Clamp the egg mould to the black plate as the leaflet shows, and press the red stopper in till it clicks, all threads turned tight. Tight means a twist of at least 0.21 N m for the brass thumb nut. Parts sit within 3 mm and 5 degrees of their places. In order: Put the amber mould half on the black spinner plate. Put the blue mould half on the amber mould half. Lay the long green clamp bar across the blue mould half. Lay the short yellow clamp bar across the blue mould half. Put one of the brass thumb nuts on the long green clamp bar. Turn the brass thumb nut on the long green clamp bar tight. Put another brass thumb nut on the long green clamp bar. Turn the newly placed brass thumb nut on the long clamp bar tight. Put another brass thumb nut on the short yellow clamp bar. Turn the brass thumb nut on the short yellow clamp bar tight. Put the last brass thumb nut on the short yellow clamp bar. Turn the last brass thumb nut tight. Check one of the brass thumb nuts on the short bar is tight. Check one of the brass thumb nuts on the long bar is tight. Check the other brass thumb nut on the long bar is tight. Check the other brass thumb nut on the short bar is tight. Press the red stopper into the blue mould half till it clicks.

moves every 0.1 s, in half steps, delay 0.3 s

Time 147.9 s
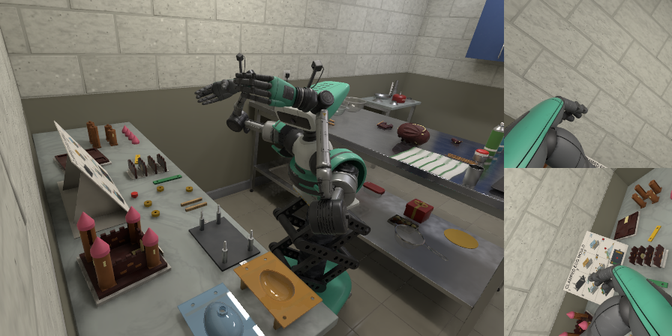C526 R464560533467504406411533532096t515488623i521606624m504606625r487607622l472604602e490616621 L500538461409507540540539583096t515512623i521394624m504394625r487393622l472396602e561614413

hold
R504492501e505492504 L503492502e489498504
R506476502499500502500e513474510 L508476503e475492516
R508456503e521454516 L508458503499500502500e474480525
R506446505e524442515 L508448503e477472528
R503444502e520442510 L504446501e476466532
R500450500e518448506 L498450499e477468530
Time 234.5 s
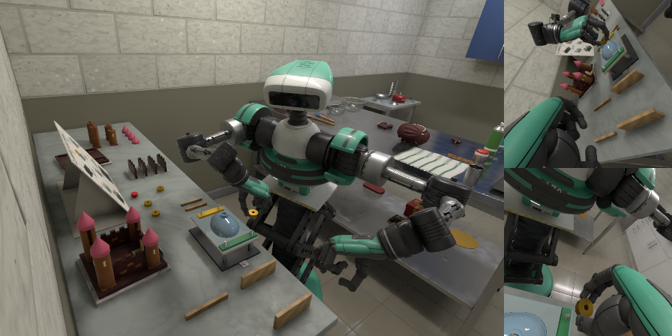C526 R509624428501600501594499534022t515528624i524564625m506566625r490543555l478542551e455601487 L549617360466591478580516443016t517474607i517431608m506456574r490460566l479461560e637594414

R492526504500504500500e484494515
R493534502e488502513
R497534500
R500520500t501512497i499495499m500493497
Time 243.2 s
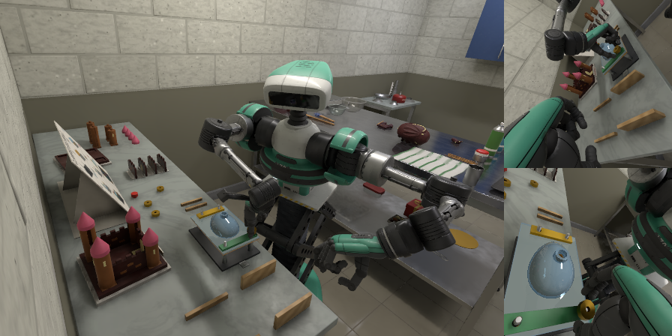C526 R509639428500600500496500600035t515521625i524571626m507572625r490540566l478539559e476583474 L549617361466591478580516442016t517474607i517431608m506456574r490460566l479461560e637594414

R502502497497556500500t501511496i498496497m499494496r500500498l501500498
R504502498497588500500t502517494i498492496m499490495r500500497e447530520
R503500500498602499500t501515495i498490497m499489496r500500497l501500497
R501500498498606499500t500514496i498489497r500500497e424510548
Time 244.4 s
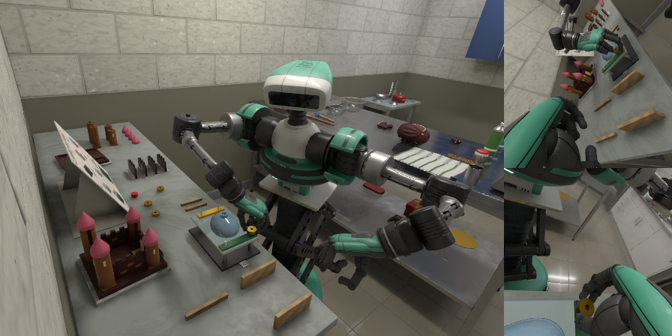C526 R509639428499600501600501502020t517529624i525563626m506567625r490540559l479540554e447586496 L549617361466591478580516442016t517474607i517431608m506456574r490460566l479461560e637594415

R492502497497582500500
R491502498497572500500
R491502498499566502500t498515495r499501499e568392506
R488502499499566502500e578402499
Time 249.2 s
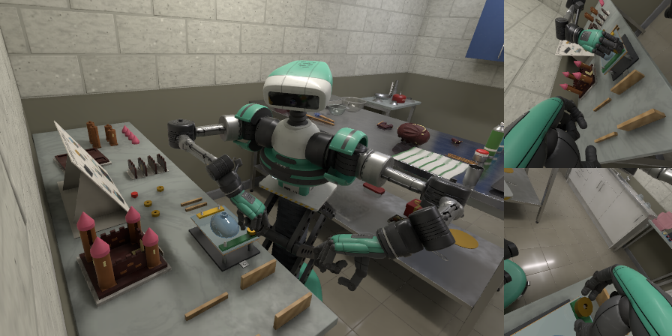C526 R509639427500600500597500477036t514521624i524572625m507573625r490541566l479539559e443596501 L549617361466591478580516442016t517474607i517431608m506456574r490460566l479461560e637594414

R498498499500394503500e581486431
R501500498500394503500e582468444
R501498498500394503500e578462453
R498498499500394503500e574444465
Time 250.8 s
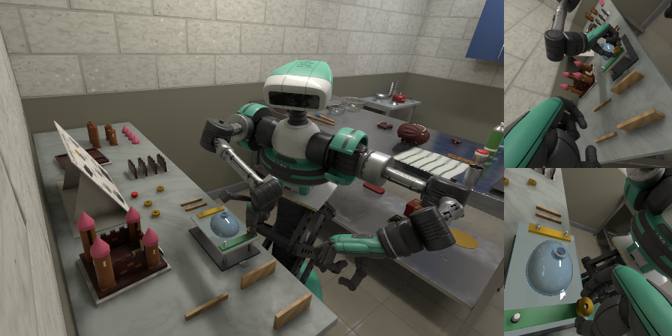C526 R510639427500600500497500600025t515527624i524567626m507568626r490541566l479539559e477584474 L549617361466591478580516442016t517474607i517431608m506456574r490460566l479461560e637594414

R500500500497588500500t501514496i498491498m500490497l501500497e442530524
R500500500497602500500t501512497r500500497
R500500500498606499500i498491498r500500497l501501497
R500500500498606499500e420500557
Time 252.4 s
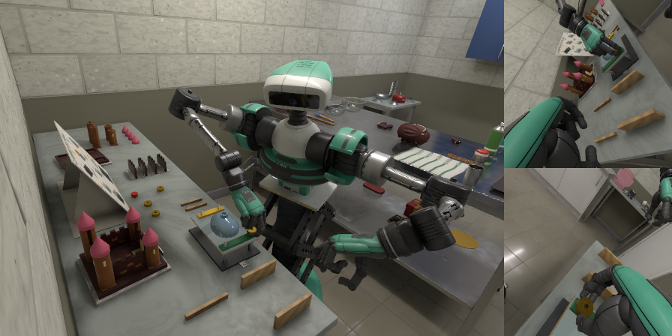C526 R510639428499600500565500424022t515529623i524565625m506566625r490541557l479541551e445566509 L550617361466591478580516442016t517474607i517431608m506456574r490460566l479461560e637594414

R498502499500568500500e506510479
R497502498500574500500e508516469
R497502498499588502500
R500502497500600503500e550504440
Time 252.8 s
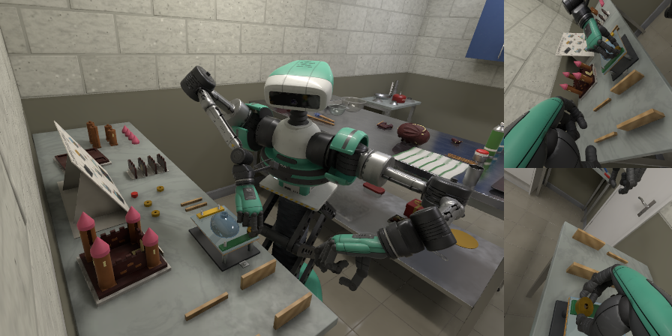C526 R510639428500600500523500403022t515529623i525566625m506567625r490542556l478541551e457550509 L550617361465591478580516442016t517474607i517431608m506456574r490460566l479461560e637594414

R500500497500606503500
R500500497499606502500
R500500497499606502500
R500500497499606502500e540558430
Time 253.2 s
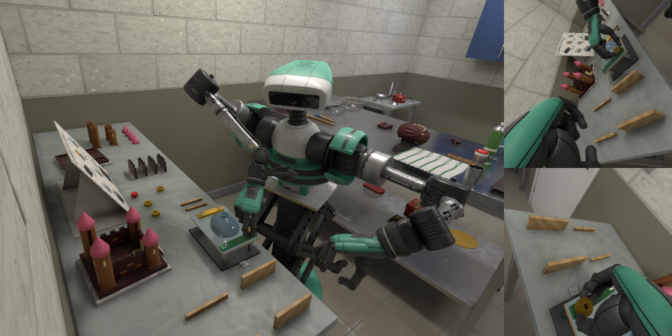C526 R510639428501600500461500408022t515529623i525565625m506566625r490542556l478541551e462552500 L550617361466591478580516442016t517474607i517431608m506456574r490460566l479461560e637594414

R502500497500606500500e511598428
R502500497500606500500e505620434
R503500500500606500500e518608446
R503498500501596498500
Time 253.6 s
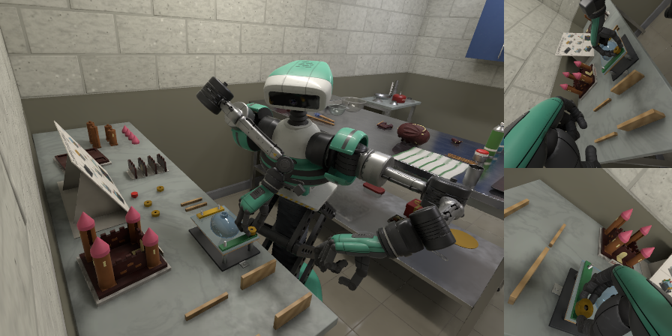C526 R511640427500600499407499462022t513528623i524564625m506565625r490542556l478541551e474557486 L550617361466591478580516442016t517474607i517431608m506456574r490460566l479461560e637594414

R503498500503558500500e522522484
Rt505513496m500492497r500501499
hold
hold
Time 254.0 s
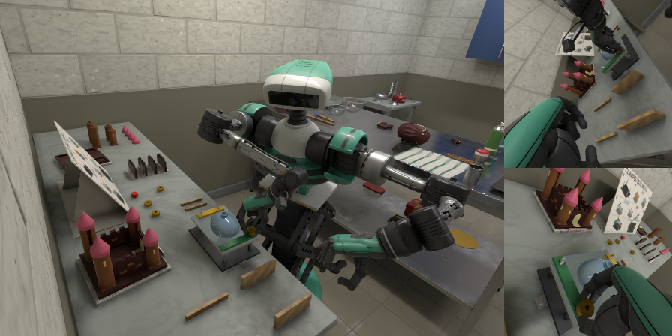C526 R510640427500600499407500536022t512529623i524564625m505567625r490542556l478541551e476577476 L549617361466591478580516442016t517474607i517431608m506456574r490460566l479461560e637594414

R503498500501498498500t504509498i499495498m500494498
R503498500501494498500t501503500i500499500m500498500
R503498500501488498500t500499500i500501500m500501500
R504498501502478497500t500499500i500501500m500502500
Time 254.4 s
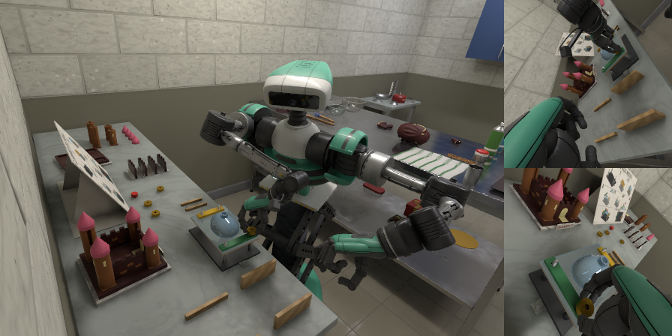C526 R510640427499600499410499544022t513529623i524565625m505567625r490543556l478541551e478577475 L549617361466591478580516442016t517474607i517431608m506456574r490460566l479461560e637594414

R503500502502446497500t500498500i500502500m500502500e473498512
R502500501504412498500t500497500i500502500m500502500e456496522
R500500503503398500500t500496500i500503500m500503500e450478533
R501500506501396498500i500504500m500502500r500499501l500500501
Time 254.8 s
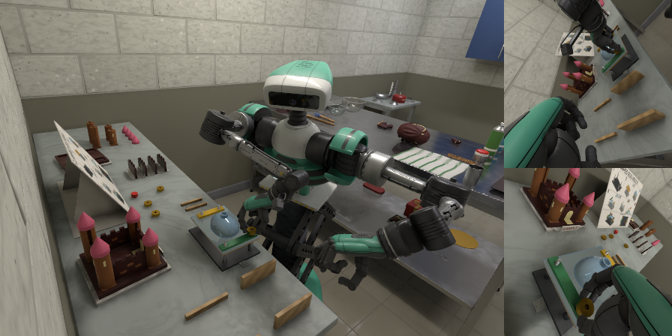C526 R510640427499600499407499535025t513528623i525567625m505569626r490543556l478541551e477576476 L549617361466591478580516442016t517474607i517431608m506456574r490460566l479461560e637594414

R501500506501396498500t501497501m501501500r500498504l501498503
R499500504503396500500t502498501i499502500r500499503l501498505
R498500503503394500500t502498501r500499506l500499503
R499500502501394498500r500499505l500500502
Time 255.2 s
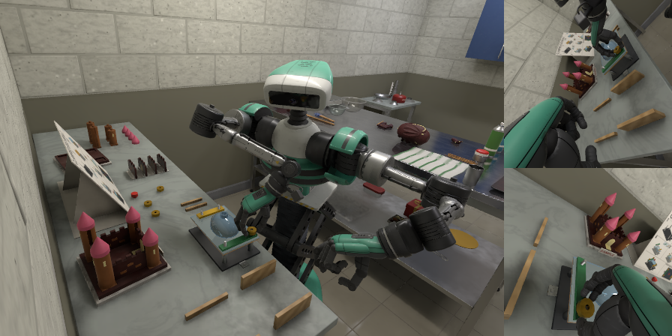C526 R511640427500600500406500466032t513524623i525570625m505572626r490542556l478541551e466573482 L549617361466591478580516442016t517474607i517431608m506456574r490460566l479461560e637594414

R499500502501396498500r500500503l500501503e433516573
R498500503501398498500r500500502l500500503
R497500500500402497500r500500502
R497500498501408496500r500500502l500500502
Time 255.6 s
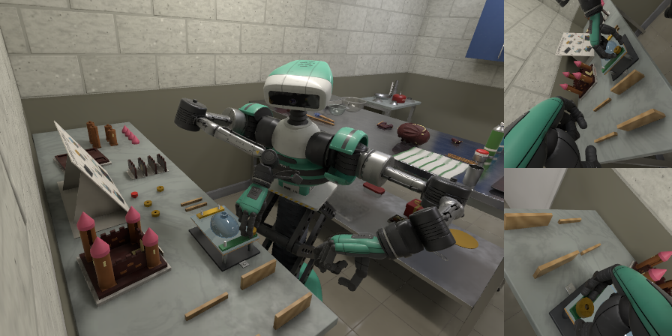C526 R510640428499600501459500409035t514522624i524572625m506572626r490540562l478540555e450574496 L549617361466591478580516442016t517474607i517431608m506456574r490460566l479461560e637594414

R497500498502414497500r500500502l501500501
R497500498502416497500
R500498497501414498500l501499501
R500500497501408498500e505568474
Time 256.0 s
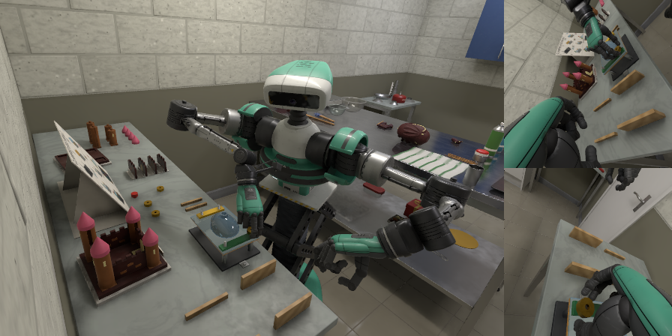C526 R510640428499600500531500405036t515521624i524572625m506572626r490540565l478540558e441579508 L549617361466591478580516442016t517474607i517431608m506456574r490460566l479461560e637594414

R500500497501402498500
R498500499501398498500
R500498497500394500500
R501498498500394500500e559512427
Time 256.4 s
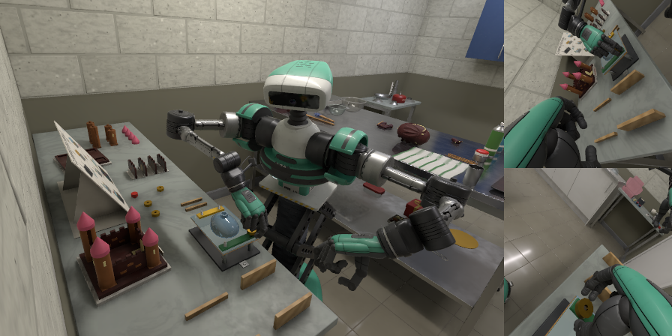C526 R509640428499600500582501443036t515521624i524572625m506572626r490540566l479539560e440590507 L549617361466591478580516442016t517474607i517431608m506456574r490460566l479461560e637594414

R501498498500394500500e568490426
R501500498502394501500
R498502499500394503500e579486434
R500500497500394503500e580466443
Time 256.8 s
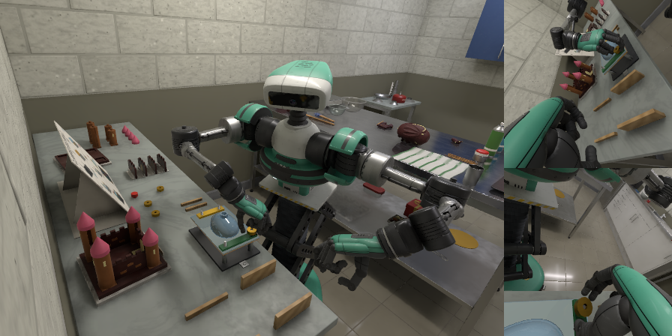C526 R509640427500600500599500517036t515521624i524572625m506572626r490540566l479539560e449598493 L549617360466591478580516442016t517474607i517431608m506456574r490460566l479461560e637594414

R500498497500394503500e579462451
R500498500500394503500e572452464
R499498502499402504500e562434477
R497498500501438506500e543448490
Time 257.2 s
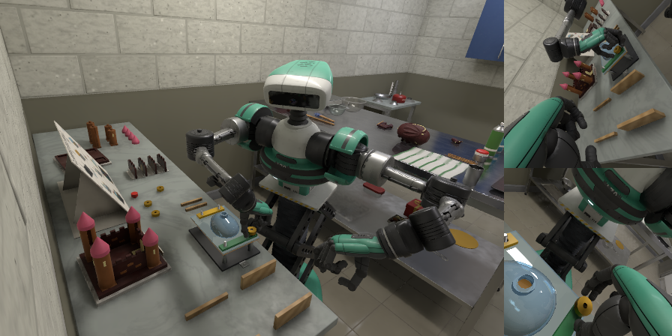C526 R510640427501600500557500582036t515521624i524572625m506572626r490540566l479539560e465594479 L549617360466591478580516442016t517474607i517431608m506456574r490460566l479461560e637594414

hold
hold
R497500500500500500500
hold
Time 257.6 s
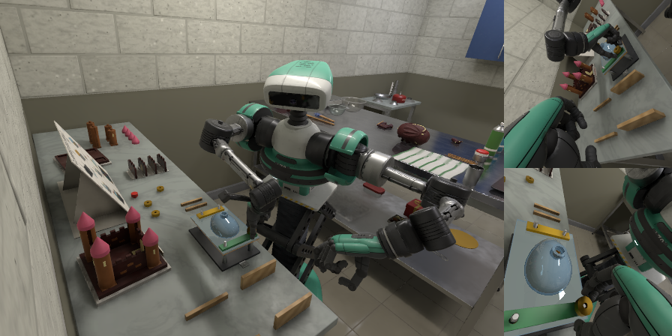C526 R510640427500600500495500600036t515521624i524572625m506572626r490540566l479539560e477583474 L550617361466591478580516442016t517474607i517431608m506456574r490460566l479461560e637594414

Rt500503500i500497500m500497500
R500500500499502502500t500509500i500491500m500491500
R500500500499506502500t500512500i500488500m500487500
R500500500500508500500t500504500i500496500m500497500
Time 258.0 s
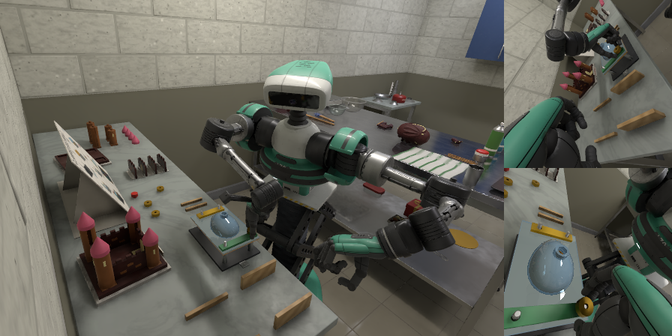C526 R510640427500600501494499600036t515521624i524572625m506572626r490540566l479539560e478583474 L549617360466591478580516442016t517474607i517431608m506456574r490460566l479461560e637594414

R500500497498508499500t501503499i499499499m500499498r500500499l500500499
R500502497498514499500t502510496i499497498m500496496r500500497l500500497e489516502
R500500497500526500500t502514495i499493497m500492496l501500497
R498500499500556500500r500500497
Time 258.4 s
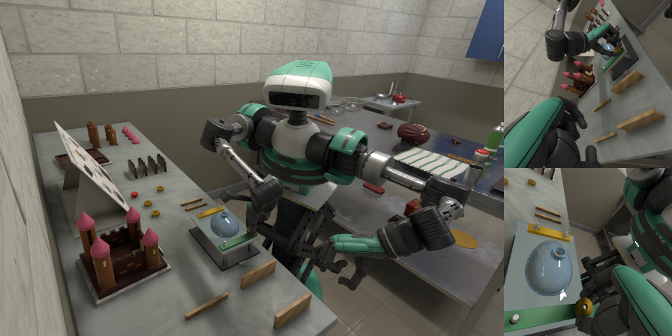C526 R510640427499600500497500600024t514528625i524566626m506567627r490540566l479539560e477583474 L549617361466591478580516442016t517474607i517431608m506456574r490460566l479461560e637594414

R499500502497588500500t502514496i498490497m499489497r500500497l501501497
R499500502497602500500
R499500502498606499500t501514496r500500497l500500498
R500500500498606499500m500491497r500500497l500500498
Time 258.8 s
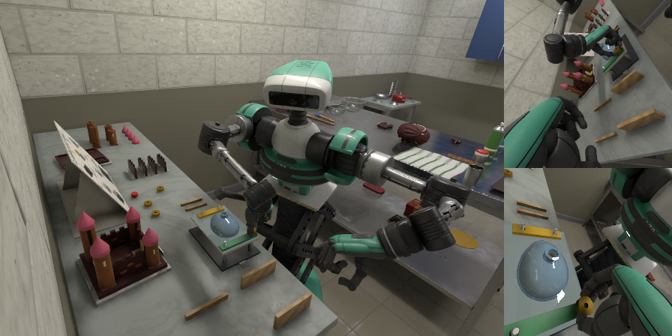C526 R510640427500600500520500598022t515530623i524567625m507568625r490540563l479539557e474586475 L549617361466591478580516442016t517474607i517431608m506456574r490460566l479461560e637594414

R500500500498606499500e421494569
R500502500498606499500
R500502500498606499500t500515496i499491498r500501498l500501498e437476575
R500502500498606499500
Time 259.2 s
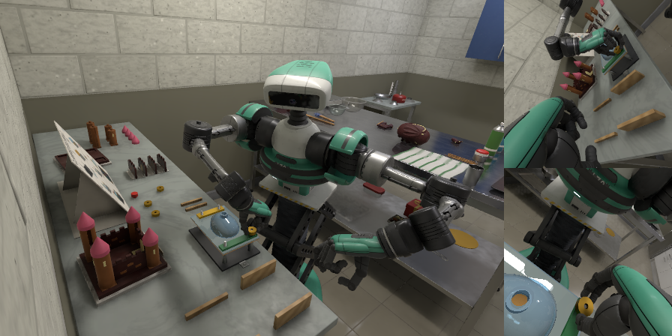C526 R509640427499600500583501556022t516529624i524566625m506566625r490540560l479540554e458589485 L549617361466591478580516442016t517474607i517431608m506456574r490460566l479461560e637594414

R500502500497604500500e465448566
R499502502497596500500t500516495i499492498r499501499l500501499 Le501492498
R499502502498588499500
R499502502500580500500e529400524
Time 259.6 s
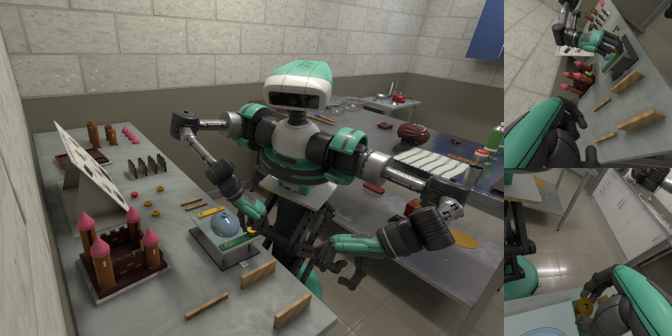C526 R509640428499600500598501481022t515529624i524566625m506566625r490541557l478541552e445584500 L549617361466591478580516442016t517474607i517431608m506456574r490460566l479461560e637595414

R497502500500572500500m500493497r500502499
R497502500499566502500
R497502500499566502500e561424495
R497502500500568500500e530474487
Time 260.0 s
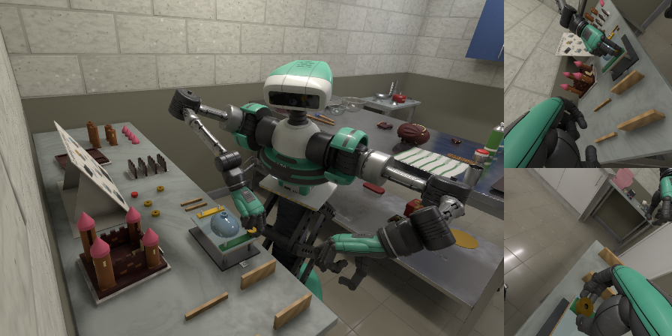C526 R510640428500600500565500424022t515529624i524565625m506566625r490541556l478542551e445566509 L550617361466591478580516443016t517474607i517431608m506456574r490460566l479461560e637594414

R498502499500572500500e502516477
R498502499499580502500
R498502499499592502500e539502452
R500500497499602502500e547510438
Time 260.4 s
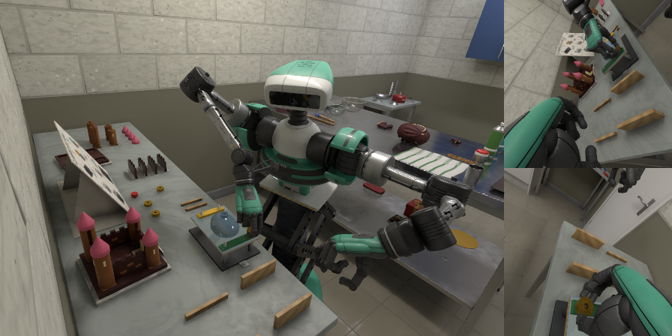C526 R510640428500600500522500402022t515529624i524566625m506567625r490543556l478542551e456551509 L550617361465591478580517442016t517474607i517431608m506456574r490460566l479461560e637593415

R500500497499606502500
R500500497502606501500
R500500497502606501500
R502500497499606502500e539562432
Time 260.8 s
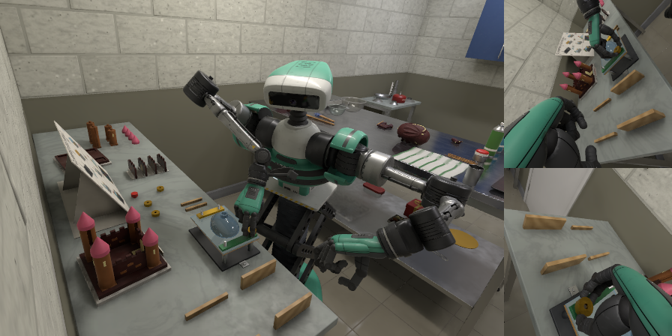C526 R510640428500600499458500409022t515529624i524565625m506566625r490543556l478542551e462553499 L550617361466591478580516442016t517474607i517431608m506456574r490460566l479461560e637594414

R502500497499606502500e513604430
R502500497500606500500e507622438 Le500498500
R503500500501606498500t506517496i499494499m500492498
R503498500501590498500
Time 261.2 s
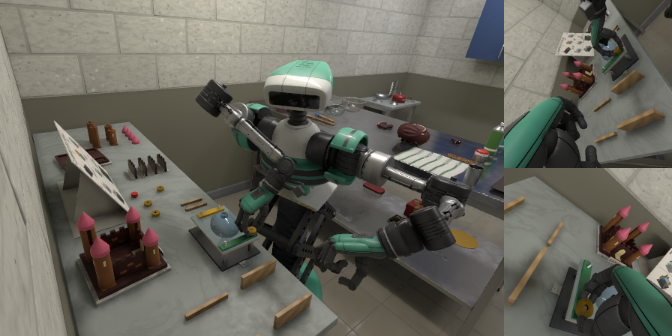C526 R511640427500600499406500466022t512528624i524564625m506566625r490543556l478542551e473559485 L550617361466591478580516442016t517474607i517431608m506456574r490460566l479461560e637594414

R503498500502550501500
hold
Ri498492497m500490496
hold
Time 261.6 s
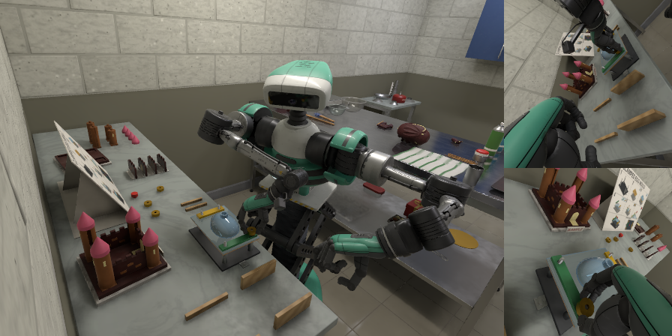C526 R510640427500600499408500538022t512530624i524565625m506567626r490543556l478542551e476577475 L549617361466591478580516442016t517474607i517431608m506456574r490460566l479461560e637593415

Rt503509498i499495499m500494498
R503500500502496497500t501502499i500499500m500499500
R503500500502492497500t500499500i501501500m500501500
R503500500501488498500t500499500i500501500m500502500
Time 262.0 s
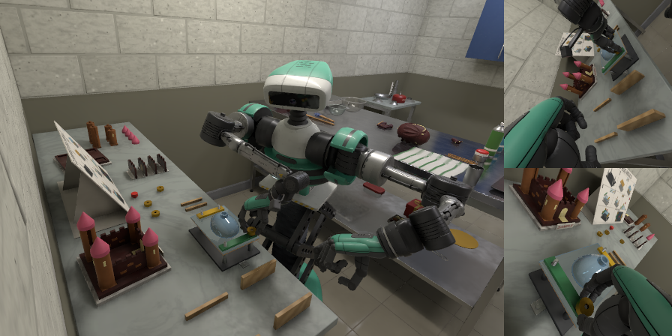C526 R510640427499600499410499544022t513530624i524566625m506567626r490543556l478542551e477578475 L549617361466591478580516442016t517474607i517431608m506456574r490460566l479461560e637593415

R502500501502470497500t500498500i500502500m500502500
R500500503504434498500t500497500i500503500m500502500e465498516
R500500503503404500500t501494500i500506500m500505500r500498502l500499502
R500500503501394498500i500504500m500503499r500499504l500499503e450468537
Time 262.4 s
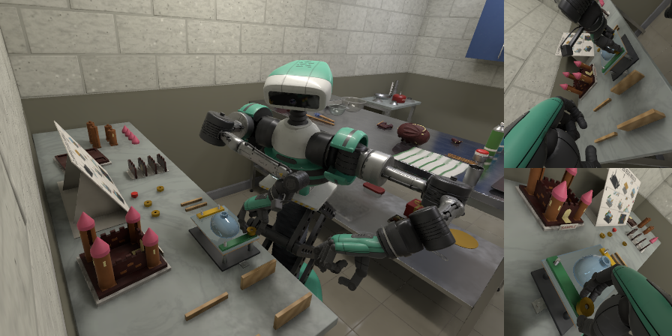C526 R510640427499600499408499539025t513528624i525567626m506570626r490543556l478542551e477578475 L549617361466591478580516442016t517474607i517431608m506456574r490460566l479461560e637593415

R499498504501394498500t502496500i499502500m500501499r500497505l501498506
R499500504503394500500r500499506l500500504
R499502504503394500500m500499500r500500504l500500502
R498500503501394498500r500500504l500500502
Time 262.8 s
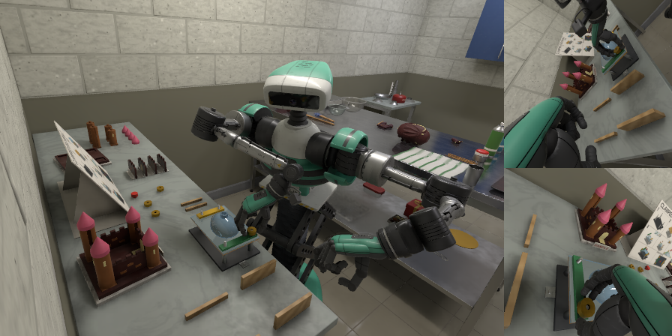C526 R510640427500600500403500478035t513523624i524573626m506574626r490542558l478541552e468574481 L549617360466591478580517442016t517474607i517431608m506456574r490460566l479461560e637594414

R498500503501394498500r500500502
R498500503501394498500r500500502e434522575
R499500502501398498500l501500502
R497500500501406498500r500500501
